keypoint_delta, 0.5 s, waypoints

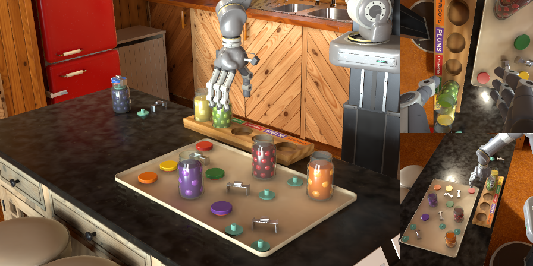R 81 639 1848, 0 100 0, -68 0 -74, 119, tips 0 -72 176, 30 70 178, 0 70 179, -30 71 178. Base. Camera 816, -2 38 92, 100 5 0

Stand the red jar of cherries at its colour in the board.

R559497309504499502496499497t500499500i500500500m500500500r500499500 B500500500
